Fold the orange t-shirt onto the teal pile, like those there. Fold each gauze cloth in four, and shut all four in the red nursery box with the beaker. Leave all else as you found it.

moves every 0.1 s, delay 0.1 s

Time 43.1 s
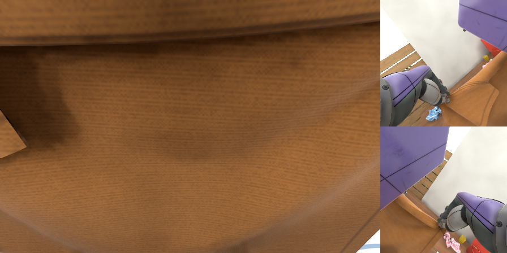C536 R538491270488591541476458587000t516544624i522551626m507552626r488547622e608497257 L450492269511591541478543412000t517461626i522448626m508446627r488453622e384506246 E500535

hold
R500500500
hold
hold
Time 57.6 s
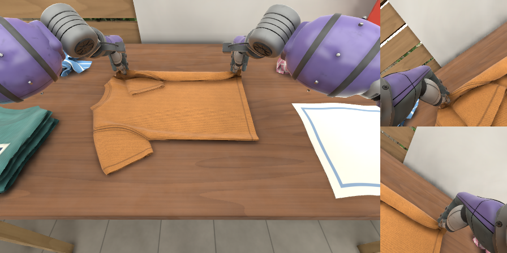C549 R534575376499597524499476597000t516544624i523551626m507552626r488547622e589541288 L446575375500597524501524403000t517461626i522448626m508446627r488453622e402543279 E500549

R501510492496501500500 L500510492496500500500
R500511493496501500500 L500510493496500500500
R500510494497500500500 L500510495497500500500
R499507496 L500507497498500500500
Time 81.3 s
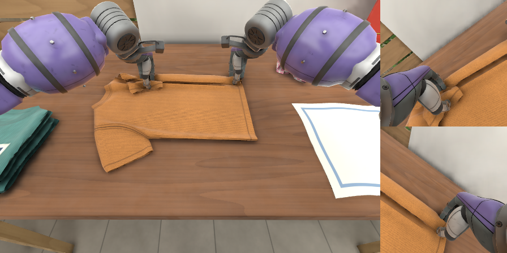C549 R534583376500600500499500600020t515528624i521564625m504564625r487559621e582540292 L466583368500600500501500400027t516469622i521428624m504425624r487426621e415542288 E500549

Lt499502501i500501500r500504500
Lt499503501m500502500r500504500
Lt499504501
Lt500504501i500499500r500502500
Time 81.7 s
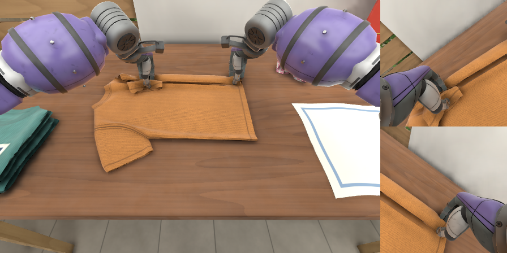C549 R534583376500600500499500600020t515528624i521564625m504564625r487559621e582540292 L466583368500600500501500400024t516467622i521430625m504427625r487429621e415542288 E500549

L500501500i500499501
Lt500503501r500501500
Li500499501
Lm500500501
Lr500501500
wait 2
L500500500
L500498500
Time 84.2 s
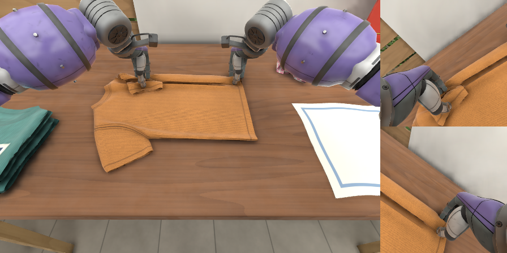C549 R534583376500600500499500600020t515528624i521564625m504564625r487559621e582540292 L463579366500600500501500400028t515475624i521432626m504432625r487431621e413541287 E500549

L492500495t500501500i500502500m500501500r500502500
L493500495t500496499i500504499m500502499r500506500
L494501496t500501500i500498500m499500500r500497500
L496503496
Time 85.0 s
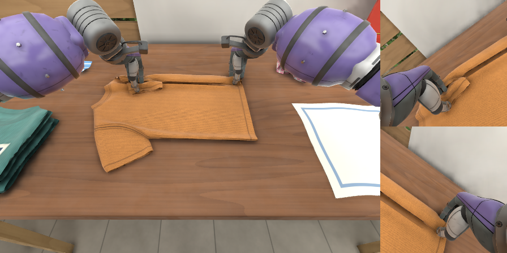C549 R534583376500600500499500600020t515528624i521564625m504564625r487559621e582540292 L459581363500600500501500400026t515474624i521433625m504433625r487432622e408542284 E500549

hold
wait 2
Lt500494500i500504500m500504500r500505500
hold
Li500504500m500504500r500505500
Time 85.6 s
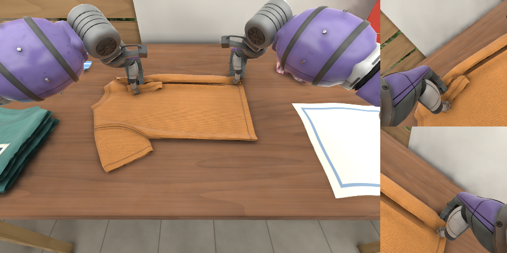C549 R534583376500600500499500600020t515528624i521564625m504564625r487559621e582540292 L459582363500600500501500400025t515473624i521433625m504433625r487432622e407543283 E500549

Lt500495500i500504500m500504500r500505500
Lt500495500i500504500m500504500r500505500
Lt500495500i500505500m500504500r500505500
Lt500495500i500505500m500505500r500505500
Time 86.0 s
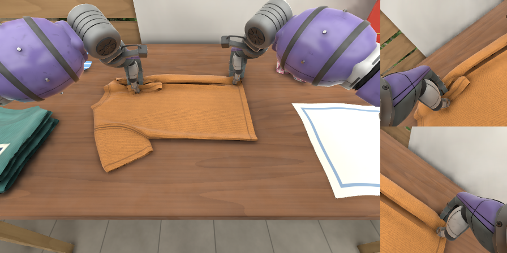C549 R534583376500600500499500600020t515528624i521564625m504564625r487559621e582540292 L459582363500600500501500400012t515466625i521439625m504438625r487440622e407543283 E500549

Lt500495500i500505500m500505500r500505500
Lt500495500i500505500m500505500r500505500
L500501500t500494500i500506500m500505500r500505500
Lt500492499i500507499m501505500r500506500
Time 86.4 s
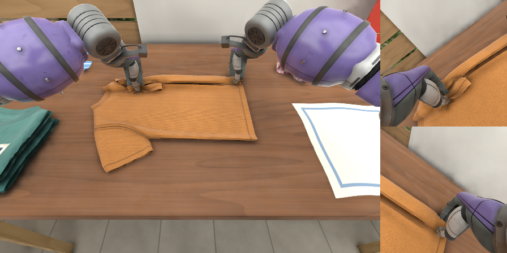C549 R534583376500600500499500600020t515528624i521564625m504564625r487559621e582540292 L459582363500600500501500400003t515462625i521443626m503443625r487446622e407543283 E500549

Li500508499m501506500r500506500
Lt500496498m500506499
Li500503499m500507499
Lt500492497i499505498m500503498
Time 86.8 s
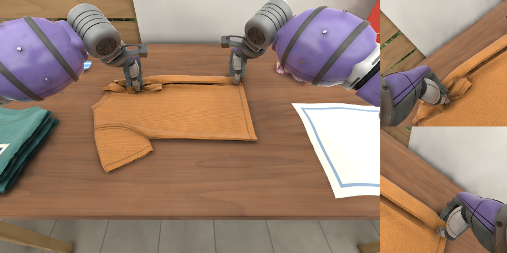C549 R534583376500600500499500600020t515528624i521564625m504564625r487559621e582540292 L459582363500600500501500400000t515462626i522447627m504447627r487452622e407543283 E500549

Lt501486496i499507498m501503498
Lt501481494i499510496m501504497
Lt501481494i499511496
hold
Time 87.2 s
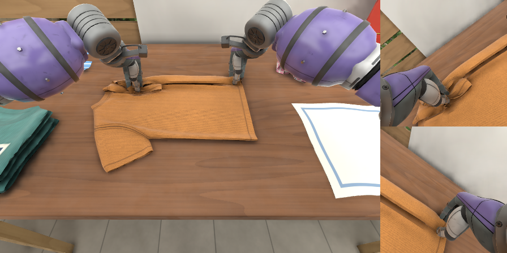C549 R534583376500600500499500600020t515528624i521564625m504564625r487559621e582540292 L459582363500600500501500400000t515462625i521447626m504448626r487453622e407543283 E500549

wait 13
L500499500
L500497499
L500495498
L500493497
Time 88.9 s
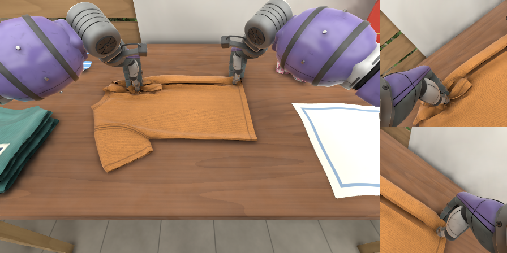C549 R534583376500600500499500600020t515528624i521564625m504564625r487559621e582540292 L459581362500600500501500400000t515460625i522447626m504447626r487453622e407543283 E500549

L500492496
L500492495e496493499
L500493494
L499494493
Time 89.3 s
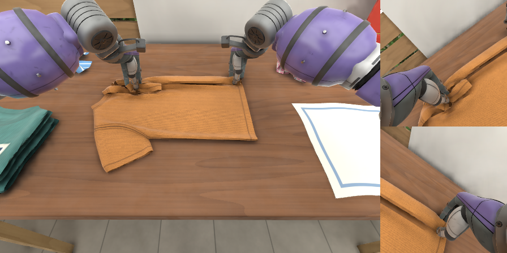C549 R534583375500600500499500600020t515528624i521564625m504564625r487559621e582540292 L459578360500600500501500400000t515460625i522447626m504447626r487453622e406541283 E500549

L500496493
L500497495
hold
hold
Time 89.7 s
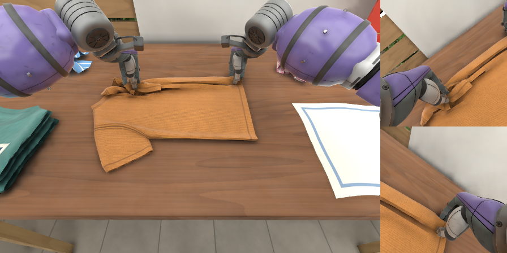C549 R534583375500600500499500600020t515528624i521564625m504564625r487559621e582540292 L459576358500600500501500400000t515460625i522447626m504447626r487453622e405540282 E500549

hold
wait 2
L500500502
L500500504
L500501507
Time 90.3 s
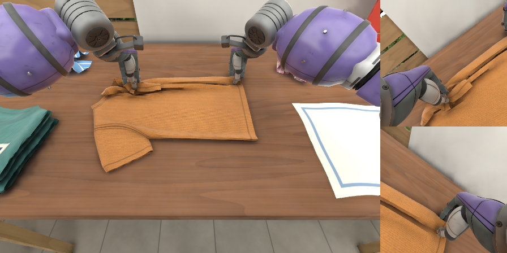C549 R534583375500600500499500600020t515528624i521564625m504564625r487559621e582540292 L459576359500600500501500400000t515460625i522447626m504447626r487453622e405540282 E500549

L500501509
L500501511
L500501510
L500502509
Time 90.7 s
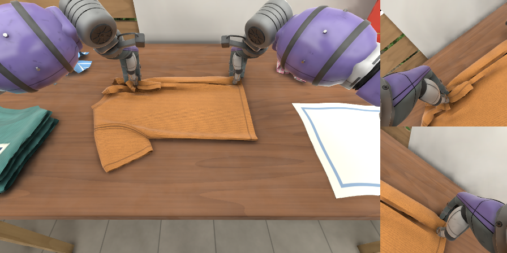C549 R534583375500600500499500600020t515528624i521564625m504564625r487559621e582540292 L458577362500600500501500400000t515460625i522447626m504447626r487453622e407540283 E500549

L500504509
L500505509
L500507509
L500506507
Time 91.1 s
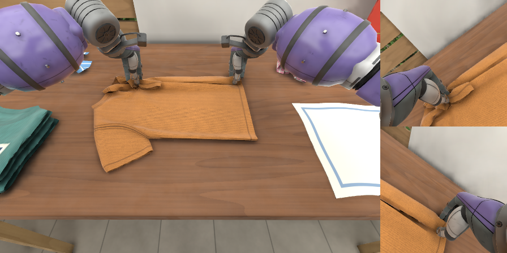C549 R534583375500600500499500600020t515528624i521564625m504564625r487559621e582540292 L458578366500600500501500400000t515460625i522447626m504447626r487453622e409540285 E500549

L500504505
L500502502
hold
hold
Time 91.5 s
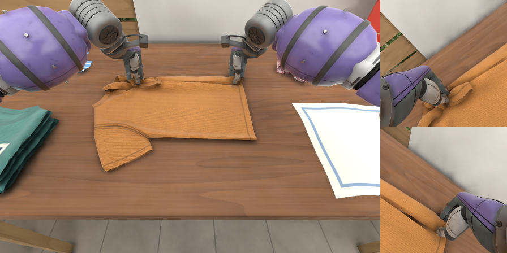C549 R534583375500600500499500600020t515528624i521564625m504564625r487559621e582540292 L459580368500600500501500400000t515460625i522447626m504447626r487453622e410541286 E500549

hold
Lt501486495i499508497m500503498r500498500
Lt501499498i499497499m500494499r499488501
Lt500513499i499484500m500484500r498476502
Lt500519499i499482500m500486499r500475501
Lt500520500i500483499m500486500r501485499
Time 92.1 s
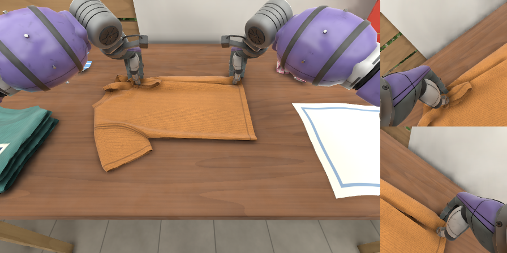C549 R534583375500600500499500600020t515528624i521564625m504564625r487559621e582540292 L459580368500600500501500400011t515465624i521439626m504438626r486437623e410541286 E500549

Lt500511500i500492499
Lt500503500i500498499
hold
hold
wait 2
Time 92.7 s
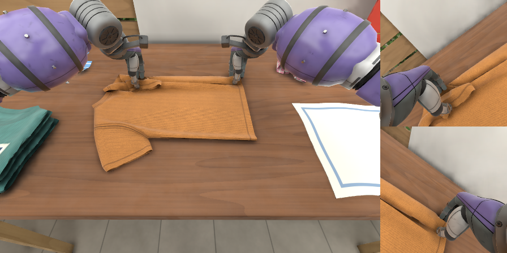C549 R534583375500600500499500600020t515528624i521564625m504564625r487559621e582540292 L459580368500600500501500400036t515479624i521428625m504428625r487427622e410541286 E500549

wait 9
R500498500t500499501m500501501r500501500 L499497500
R500495500t500497501i500503500m500504501r500507501 L499493500
R500492500t500494501i500507500m500507501r500511500 L497488500
R500490500t500494500i500508500m500508500r500510500 L496486500
R500490500r500508500 L495487500
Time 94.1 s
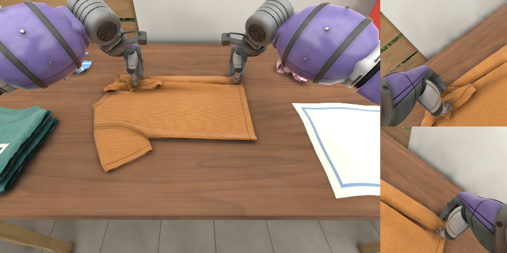C549 R534581375500600500499500600026t515526625i521567625m504567626r487564622e582539292 L458577368500600500501500400036t515479624i521428625m504427625r487427622e410540286 E500549

R500491500r500505500 L494490501
R500493500501500500500 L492492503502500500500
R500493501503500500500 L490493504503500500500
R500493501505500500500 L488494504505500500500
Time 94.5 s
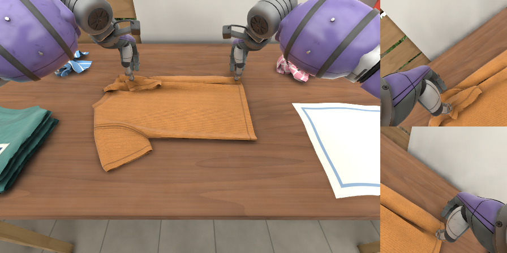C549 R534578375500600501499499600036t515522624i521572625m504573626r487572622e582538292 L456573368500600500501500400036t515479624i521428625m504427625r487427622e409538285 E500549

R500494501506500500500 L487495505506500500500
R500496502508500500500 L485497507508500500500e488499491
R500497502508500500500 L484498507508500500500
R500498502507500500500 L486498506507500500500
